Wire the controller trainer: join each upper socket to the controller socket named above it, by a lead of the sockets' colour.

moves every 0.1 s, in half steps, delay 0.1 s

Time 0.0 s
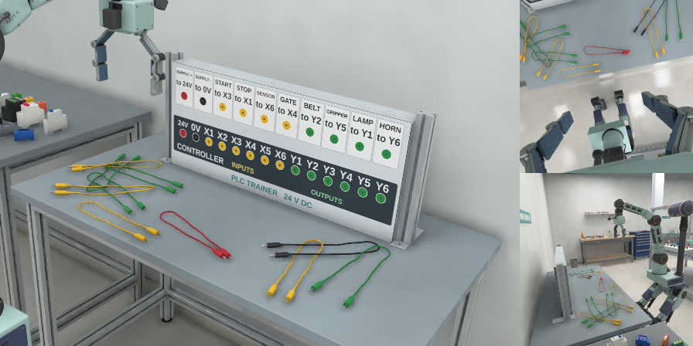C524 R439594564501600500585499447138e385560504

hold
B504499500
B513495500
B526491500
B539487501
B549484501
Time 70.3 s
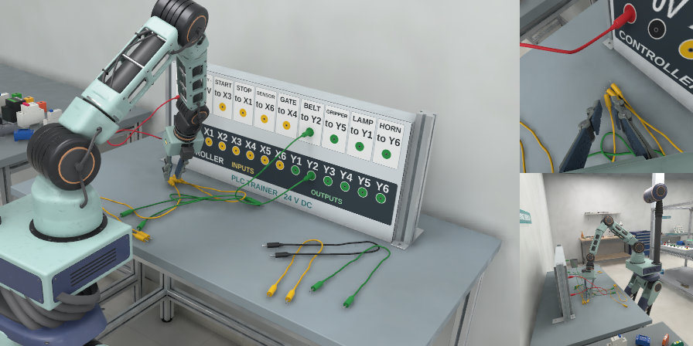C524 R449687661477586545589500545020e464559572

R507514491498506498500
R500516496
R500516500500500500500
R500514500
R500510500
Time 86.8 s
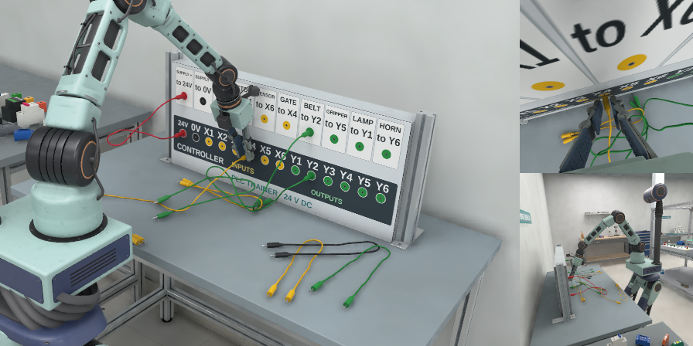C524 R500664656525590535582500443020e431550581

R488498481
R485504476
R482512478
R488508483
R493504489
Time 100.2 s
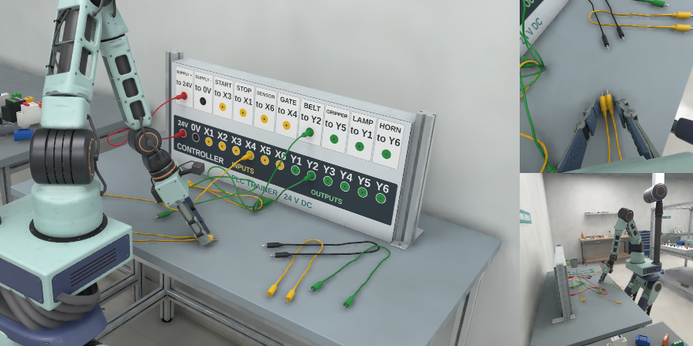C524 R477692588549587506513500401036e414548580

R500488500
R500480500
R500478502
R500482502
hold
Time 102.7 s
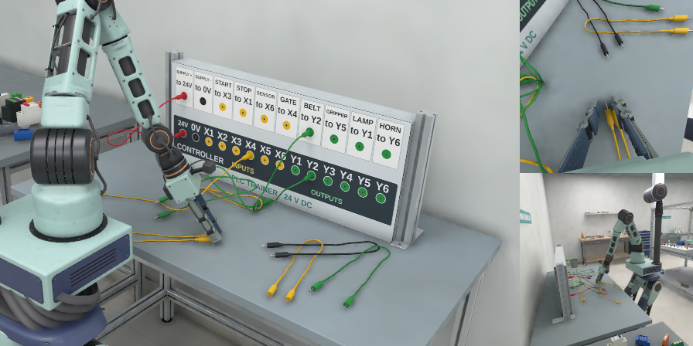C524 R483691590550586501503500400028e412551584

R474502497
R476502495
R478502496
R484502498
R496502500
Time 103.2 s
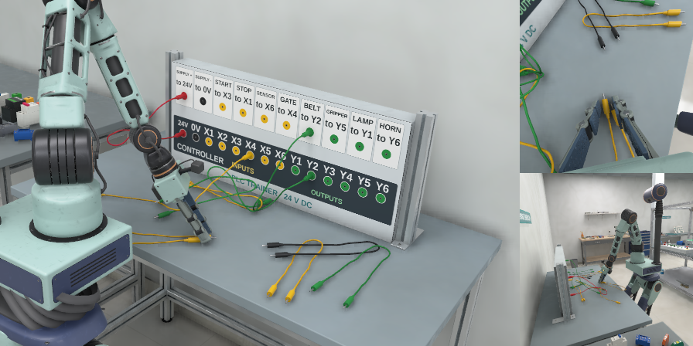C524 R477691589551586501503500400028e405551583

R504504500
hold
hold
hold
R498500502
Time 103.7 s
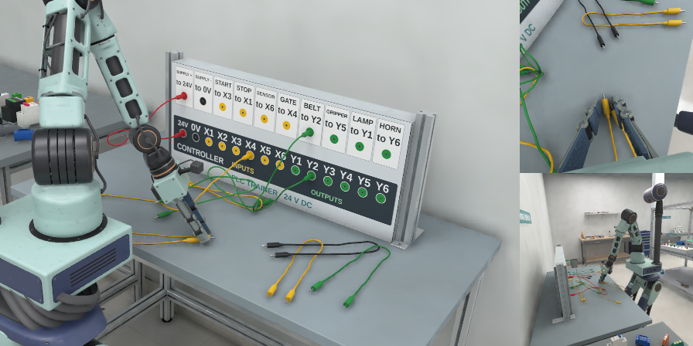C524 R477692589550586501503500400028e406551583

R494500503
R491500505
R491502505
hold
hold
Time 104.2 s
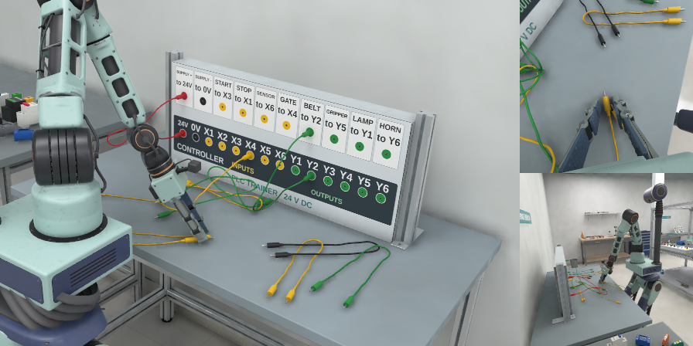C524 R475692590550586501503500400028e403552583

hold
R502502500
R508502501
R512502501
R516502502
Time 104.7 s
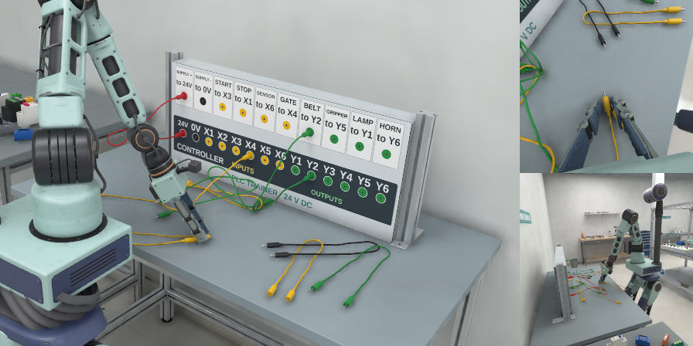C524 R476692590550587501503500400028e403552583

hold
hold
hold
R502502500500500500490
R504502500500500500490
R502502500498500500490
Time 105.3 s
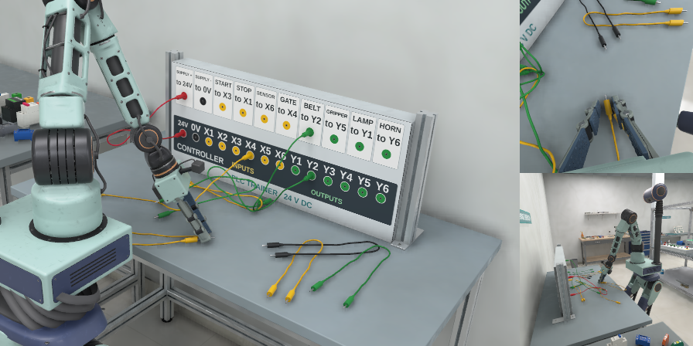C524 R478692590550587502503500400025e405551583

R500500500498500500491
R500500500
hold
R502500500
R510500501
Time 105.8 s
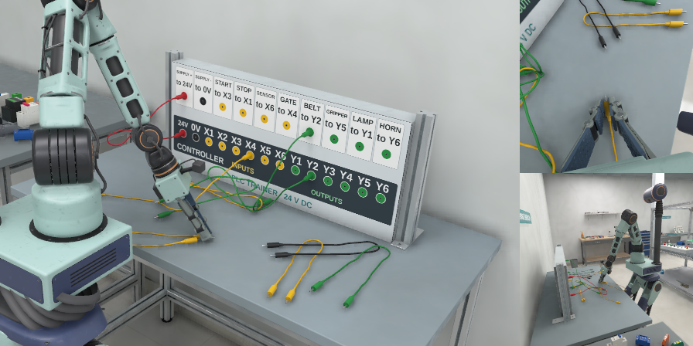C524 R478692590550587501503499400013e404552584

R522500502500500498500
R530500505
R531500508
R525500507
R518500504
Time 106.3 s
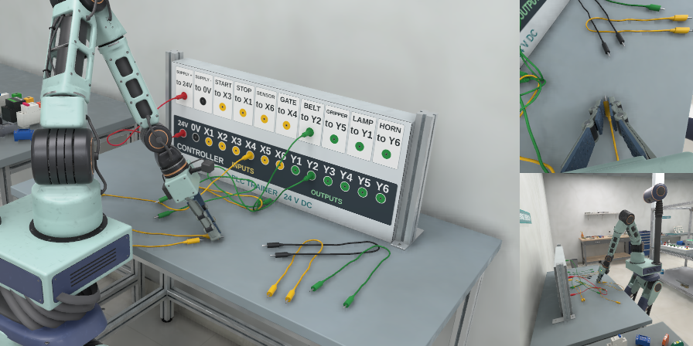C524 R484692591551586501503499400013e409553585

hold
hold
hold
hold
hold
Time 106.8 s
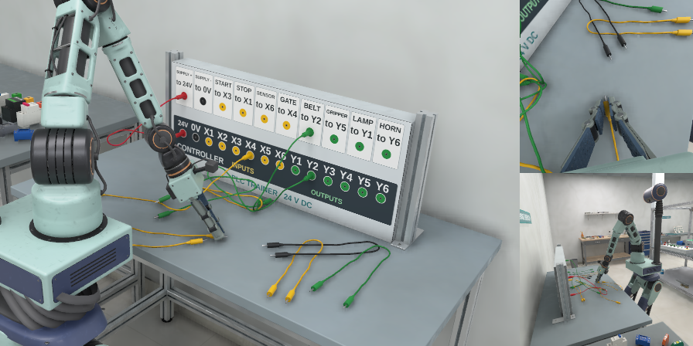C524 R486692591551586501503499400012e411553586

hold
hold
R500498502500500500515
hold
R500500500
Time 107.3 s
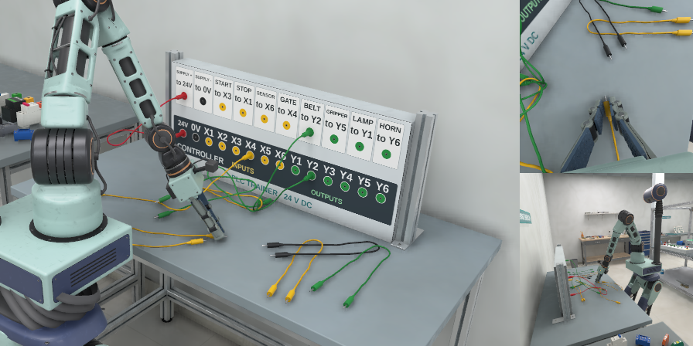C524 R486691592551586501503499400019e410553585

hold
R496500500
R486500498502502502500
R480500498
R480500500
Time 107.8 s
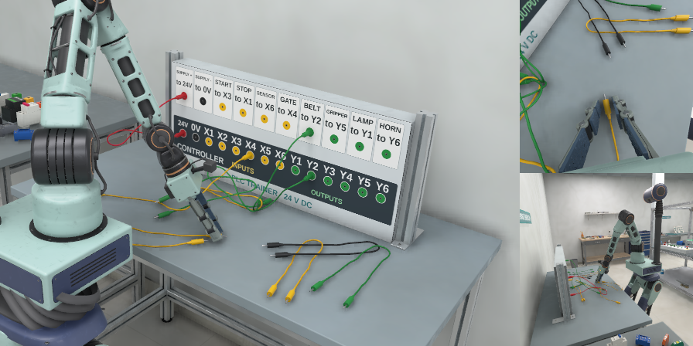C524 R484692591550587501502500400028e410552585

R486500500
R494502499
hold
R500502500
hold
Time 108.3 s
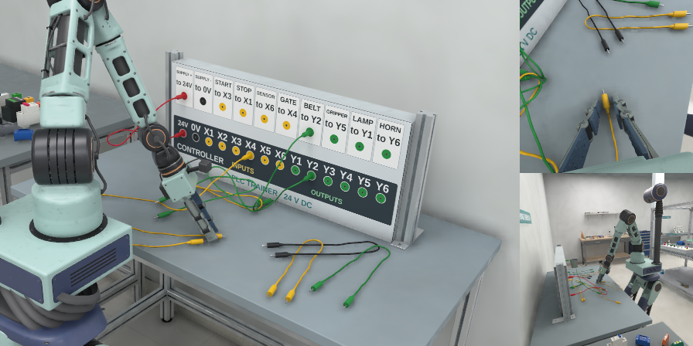C524 R482692591550587501502500400028e407552585

hold
R502500500
hold
R504500502
R504500502
R504502500
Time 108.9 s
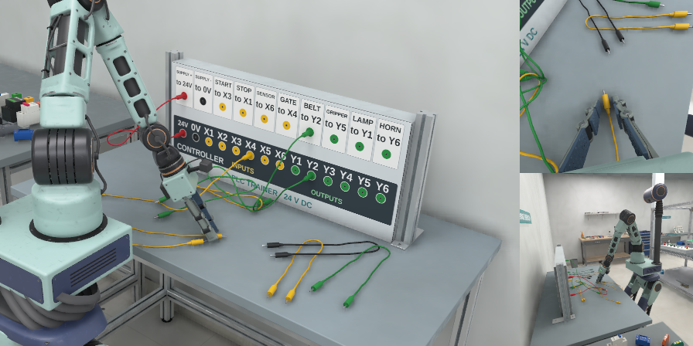C524 R482692592550587501502500400028e408552585

R502502500
hold
hold
R502502500500500500490
R502502500500500500490
R500502500500500500490
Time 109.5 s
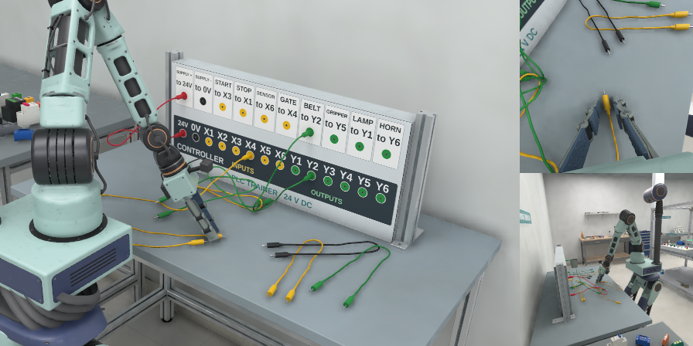C524 R482692592550587501502500400028e408552585

R500502500500500500478
hold
hold
hold
R500500500
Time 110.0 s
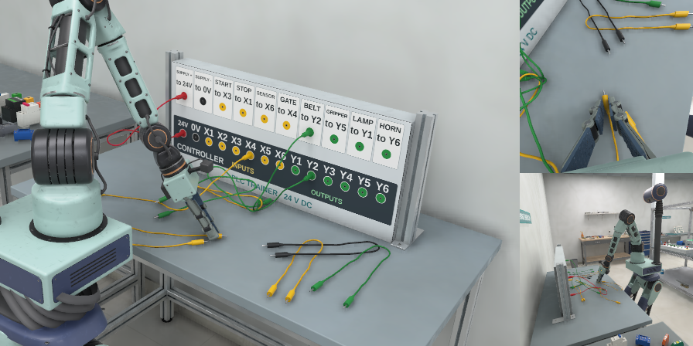C524 R482692592550587501502500400012e409552585

hold
hold
R500488500
R496466500
R480444498500496500500
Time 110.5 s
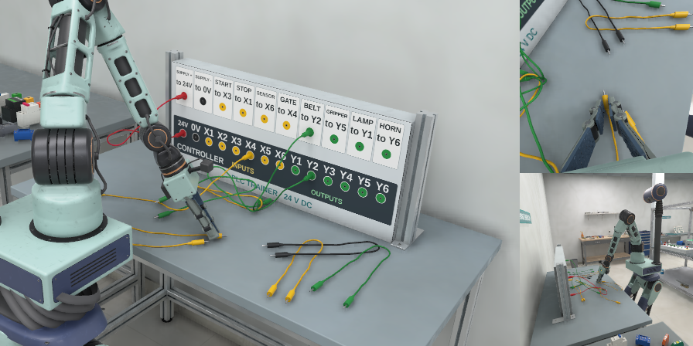C524 R482691592550587501502500400011e408552584

R456430495500488502500
R438422497500480504500
R434426500497476506500
R453454503497482506500e447480434
Re485492476
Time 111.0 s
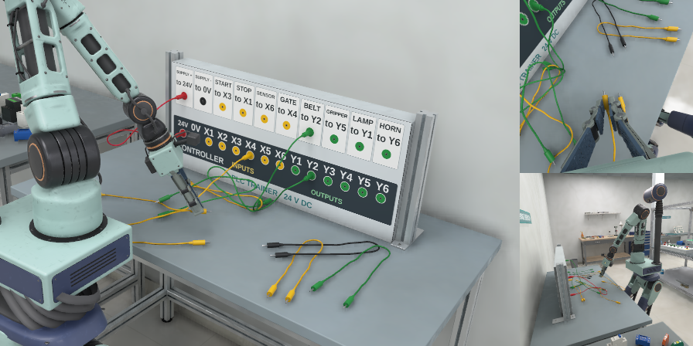C524 R471673591546588508515501401011e386543565

R502500502
hold
hold
R516500518500496502500
R534500536500492504500
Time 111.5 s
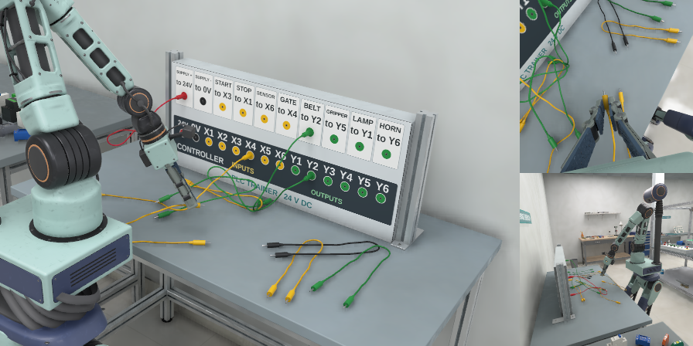C524 R468671591545589508518500402011e384542562

R554498554499484506500
R569494564499474506500
R573488565500468504500
R574482561502462502500
R566480554502460500500
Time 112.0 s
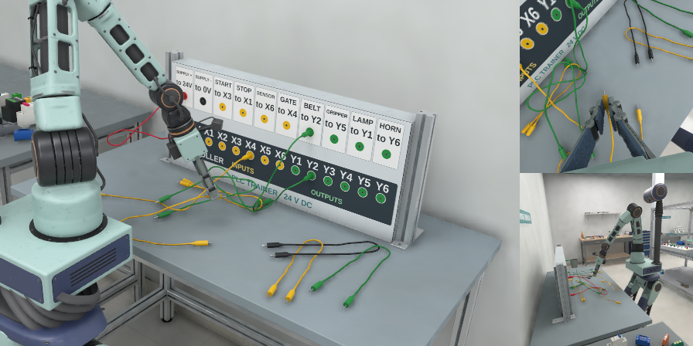C524 R483670605539591514535499406011e404540568

R565480550504460498500
R563484549504462496500
R563484549507462495500
R564486554507462493500
R568488558509464493500
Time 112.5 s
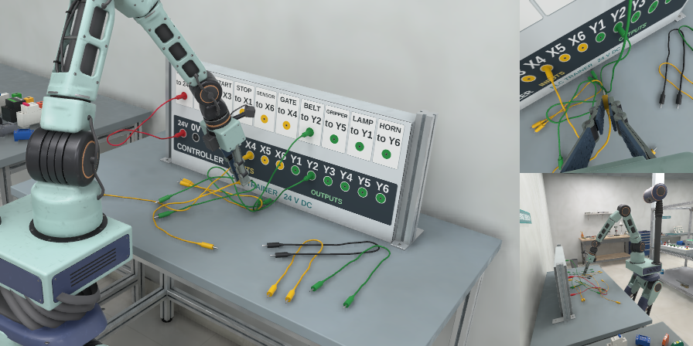C524 R501666619533590528566500425011e429538564

R562494559509472495500
R554498558509480495500
R537502546506488497500
R523502531
R510500515
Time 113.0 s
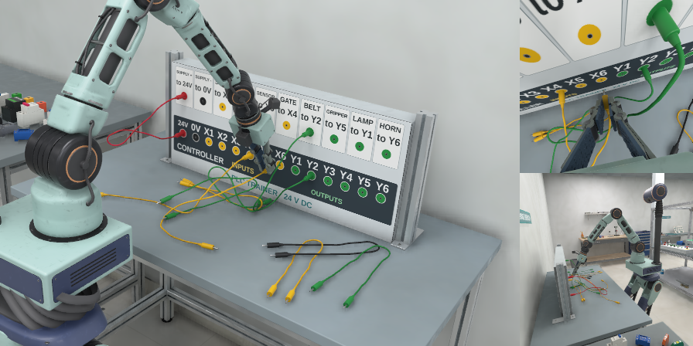C524 R516664634529586541582500442011e447543563

R503500506
hold
hold
hold
hold
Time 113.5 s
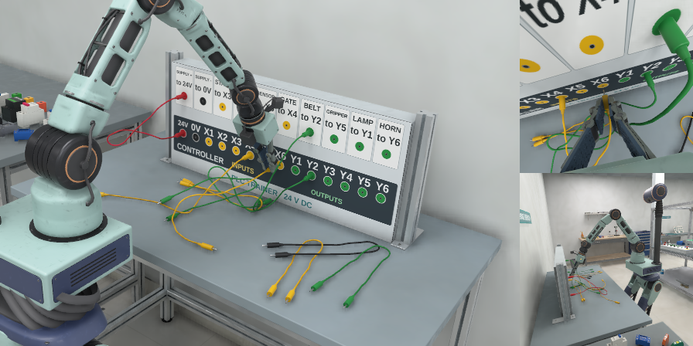C524 R517664636529586542582500442011e448544564

hold
hold
R500502502
R504504504
R505502507
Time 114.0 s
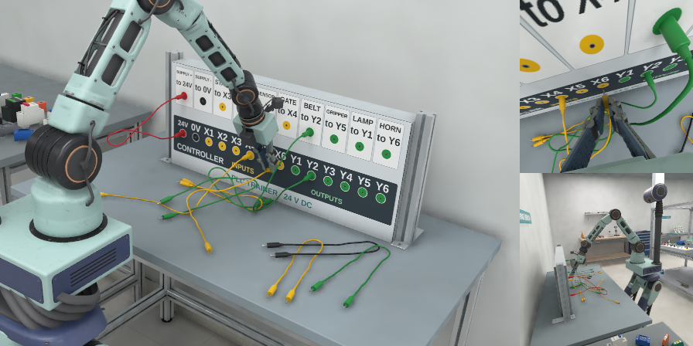C524 R517665636529586542582500442011e448544564

R507500507
R507500509
R507502509
R507500509
R507498509
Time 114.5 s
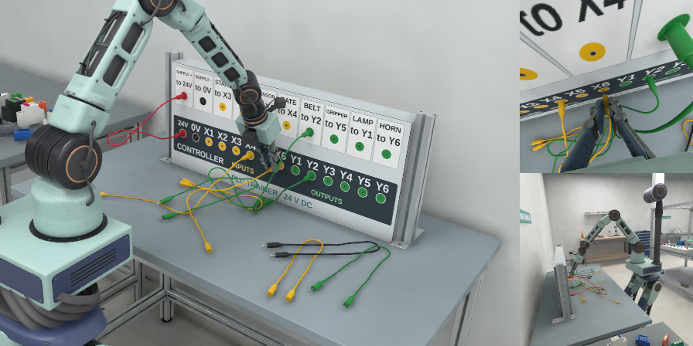C524 R519665639529586542582500442011e449546566

R507498509
R505498509
hold
hold
R505498509
R509498513
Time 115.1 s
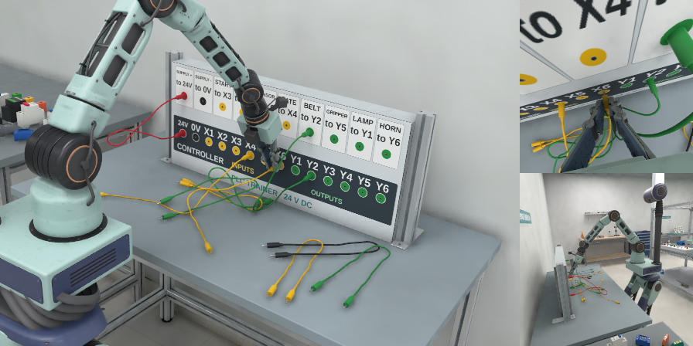C524 R520665639528587541582500442011e449547568

R512498517
R514498520
R516500522
R515498524
R515498524
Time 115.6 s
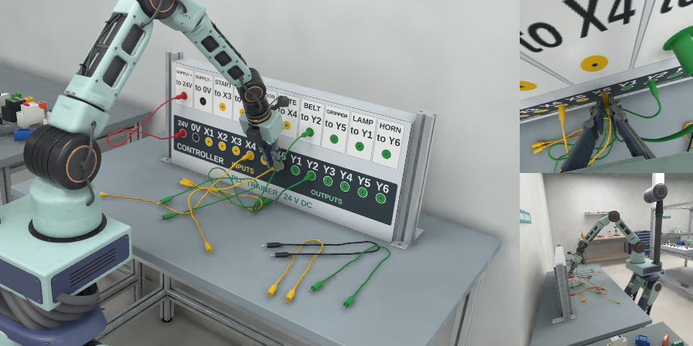C524 R521665641528587540582501442011e449548569

hold
R510498517
R505496509
R502496504
R502496504502498498500
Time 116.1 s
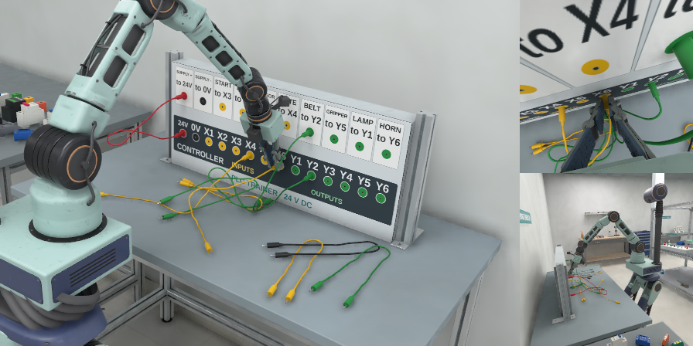C524 R521665641528587540582500442011e449548570

hold
R502496504502500498500
hold
hold
R500500500500500500500
